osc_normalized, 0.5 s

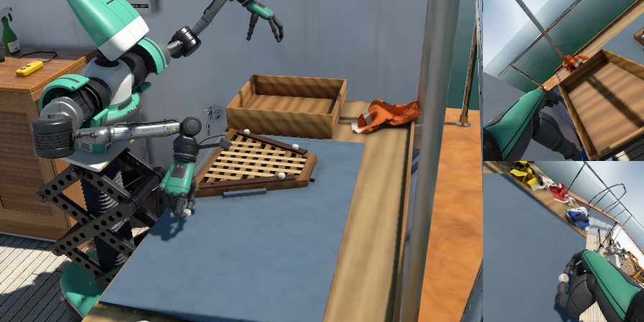R 512 -413 905, 0 -1 -100, 0 -100 1, 6, tips 18 34 106, 18 64 107, 7 45 65, -10 42 57, -22 41 52. L 462 473 1101, 0 0 -100, -100 0 0, 96, tips 15 12 123, 21 -106 124, 4 -106 125, -12 -107 122, -28 -104 102. Base. Camera 1050 -1440 1677, -31 82 -48, 95 32 -6

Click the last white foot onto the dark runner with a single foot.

[-0.009, 0.708, -0.003, -0.010, -0.006, 0.014, 1.00, 0.000, 0.000, 0.000, 0.000, 0.000, 0.000, 0.000, 0.000, 0.000, 0.000, 0.000, 0.000, 0.000, 0.000, 0.000, 0.000, 0.000, 0.000, 0.000, 0.000, 0.000, -1.00, 0.000, 0.000, 0.000, 0.000, 0.000, 0.000, 0.000, 0.000, 0.000, 0.000, 0.000, 0.000, 0.000, 0.000, 0.000, 0.000, 0.000, 0.000]
